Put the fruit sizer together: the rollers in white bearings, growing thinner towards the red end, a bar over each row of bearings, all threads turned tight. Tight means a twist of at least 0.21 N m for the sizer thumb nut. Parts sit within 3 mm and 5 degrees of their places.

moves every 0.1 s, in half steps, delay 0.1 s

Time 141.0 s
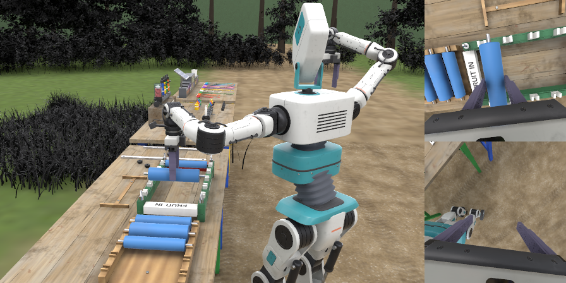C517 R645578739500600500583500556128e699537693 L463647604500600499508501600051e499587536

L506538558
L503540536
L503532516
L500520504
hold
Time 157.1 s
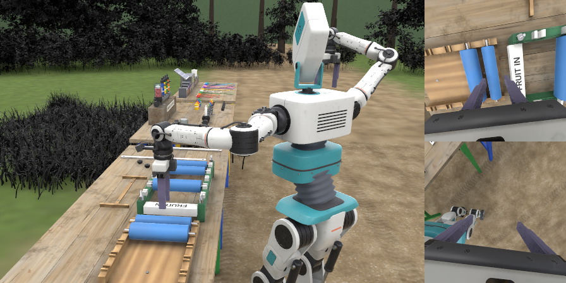C517 R645578739500600500583500556128e699537693 L458655559500600501509499600053e523583522

L500514498
hold
hold
hold
hold
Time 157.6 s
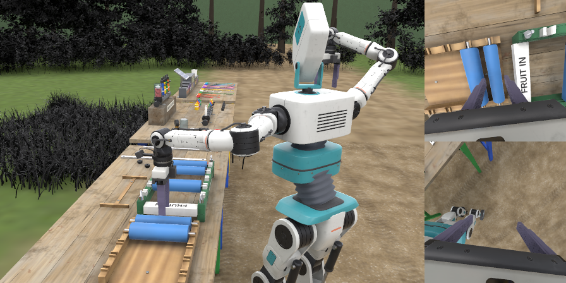C517 R645578739500600500583500556128e699537693 L458660557500600500509500600053e524583522

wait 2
L498522500500498500500
L496542500
L496550500e492512502
L500550500e492514502
L500540500e492512502
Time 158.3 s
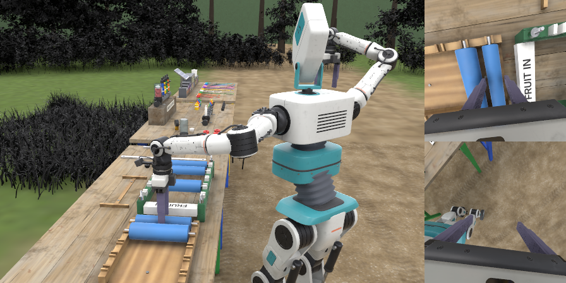C517 R645578739500600500583500556128e699537693 L457669557500600500508500600053e522585522

L500526500
L500514500
hold
hold
L500500500500500500460
L500500500500500500460
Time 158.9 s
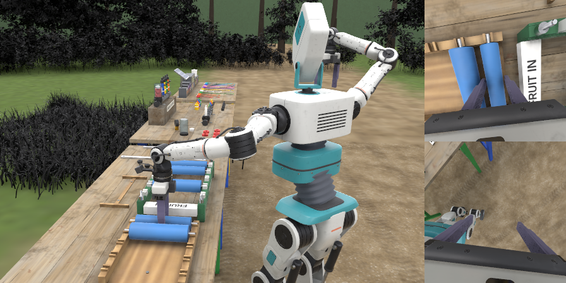C517 R645578739500600500583500556128e699537693 L457674557500600500508500600053e521586522

L500500500500500500460
L500498500500500500460
L500496500500500500490
L500476500500500500490
L500452502500500500490
L502428512
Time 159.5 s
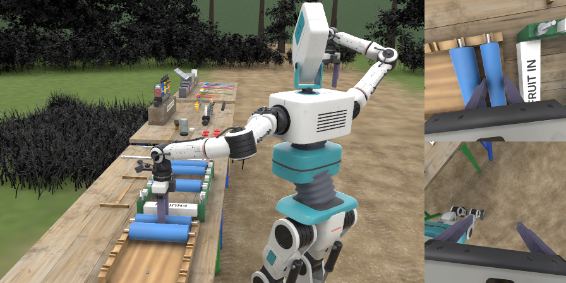C517 R645578739500600500583500556128e699537693 L457672557500600500508500600045e521586522

L503410524e502490500
L505410542
L506422560
L508442578
L511460592
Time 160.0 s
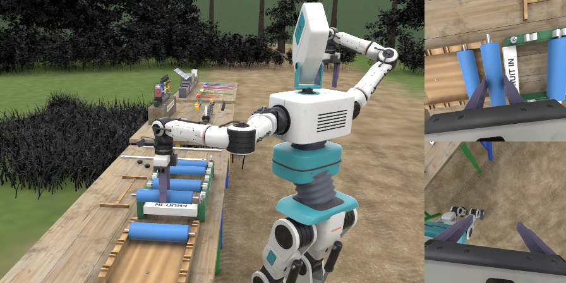C517 R645578739500600500583500556128e699537693 L458651566500600500508500600045e520582523

L511478600e443506528
L511490602e437512534
L511496602
L511498602
L513500602
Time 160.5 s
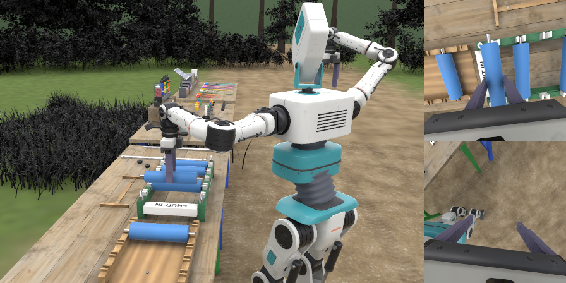C517 R645578739500600500583500556128e699537693 L461645590500600500508500600045e504583532

L511500602
L511502602
L511508602
L511518596
L509528584
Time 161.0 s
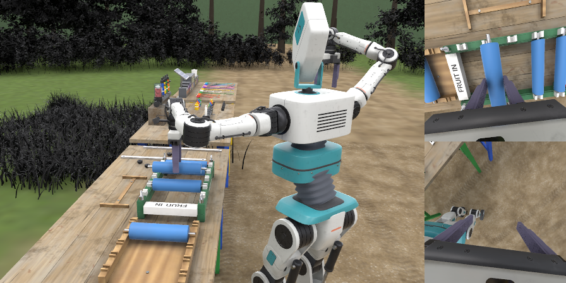C517 R645578739500600500583500556128e699537693 L465646621500600500508500600045e486586550

L506536562
L505540540
L503534520
L502524506
L500510500
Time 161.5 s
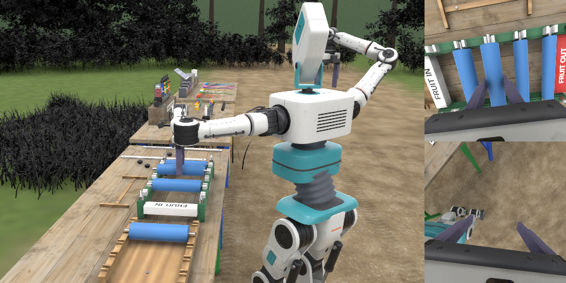C517 R645578739500600500583500556128e699537693 L466656637500600500508500600045e478589562

L500502500
hold
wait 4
L500500500
L500506498
L500510498
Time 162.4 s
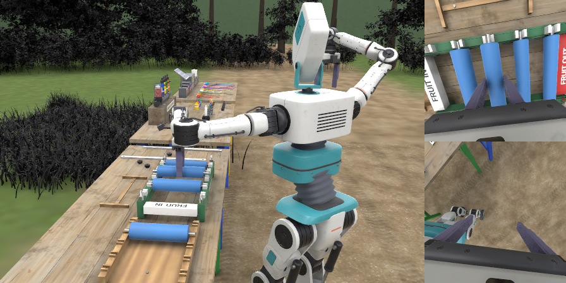C517 R645578739500600500583500556128e699537693 L466658637500600500508500600045e478589562

L500510498
L500508500
L500508500
L500510500
L500510500
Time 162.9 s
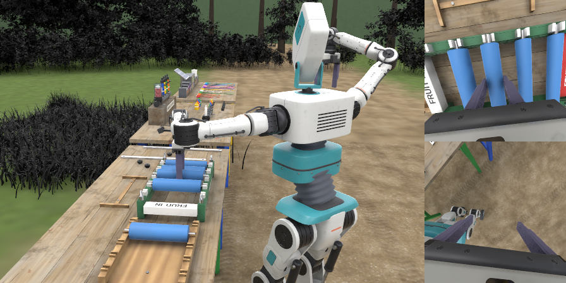C517 R645578739500600500583500556128e699537693 L466661636500600500508500600045e478590562

L500510500
L500508500
L500508500
hold
L502500500
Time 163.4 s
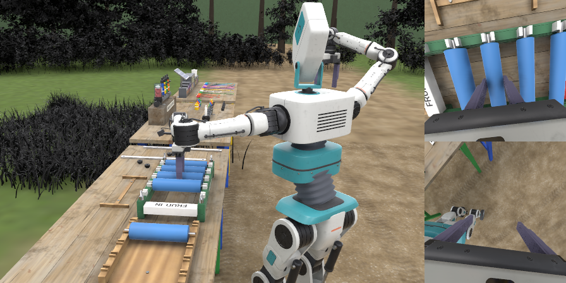C517 R645578739500600500583500556128e699537693 L466664636500600500508500600045e478590562

hold
hold
L500500500500500500510
hold
hold
hold
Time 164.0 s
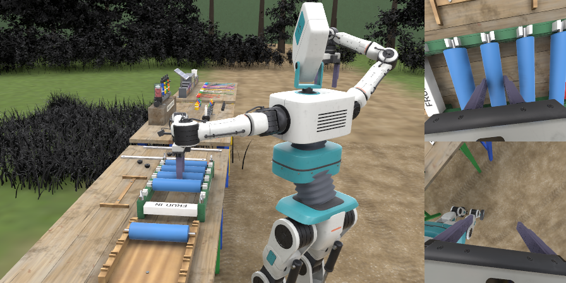C517 R645578739500600500583500556128e699537693 L466664636500600500508500600046e478590562

L500498500
L500480500
L500458496500500500515
L497440480
L495432458
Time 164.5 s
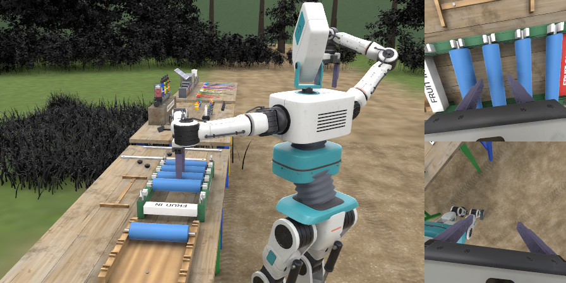C517 R645578739500600500583500556128e699537693 L466658636500600500508500600070e478590562

L494450432
L491476410e544486429
L491492400e556488426
L491498400e562488428
L491500400
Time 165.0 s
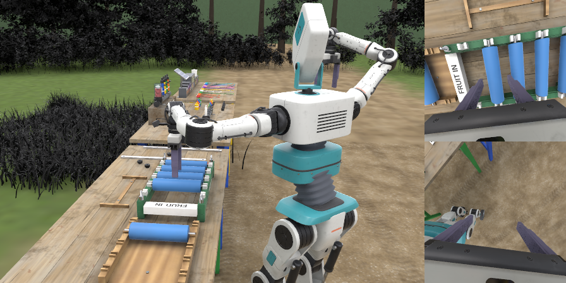C517 R645578739500600500583500556128e699537693 L464648614500600501508499600070e489585545

L489500400
L489500400
L489500398498500500500
L489500398e563496462
L491500400e559502468
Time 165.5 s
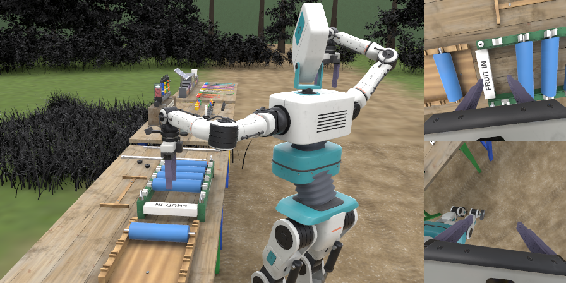C517 R645578739500600500583500556128e699537693 L461648586500600501509499600070e508581529

L489500400
L489502400
L491504400
L489508402
L489518406
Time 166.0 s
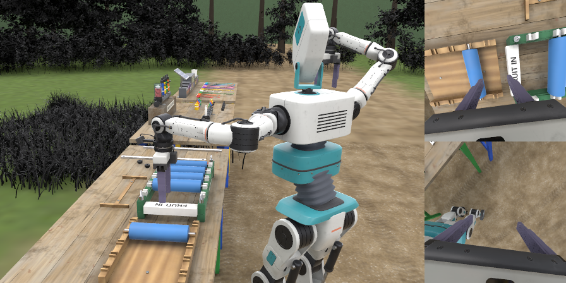C517 R645578739500600500583500556128e699537693 L458649558500600501509499600070e523581522

L491528416e520510493
L494536436e512514496
L495540458e506512498
L497534478e504512498
L500524492e504508498
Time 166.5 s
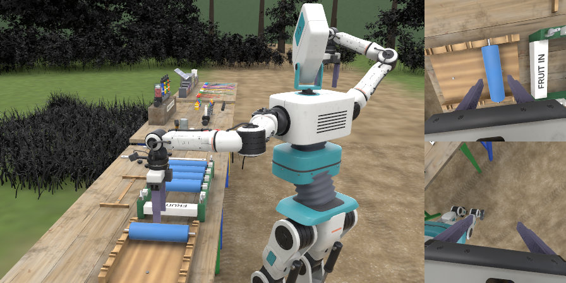C517 R645578739500600500583500556128e698537693 L456657540500600501509499600070e528583520

L500514498
hold
hold
hold
L498520502
L496540504
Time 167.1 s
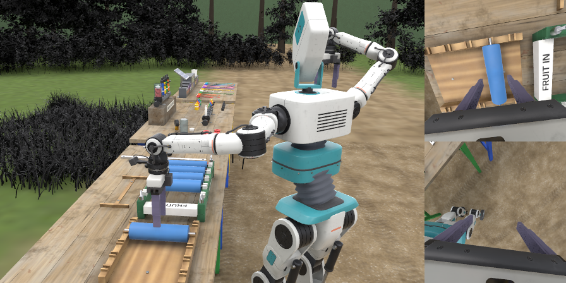C517 R645578739500600500583500556128e699537693 L456660539500600500509500600070e529584520

L496550504
L498550500
L500538500
L500526500
L500512500
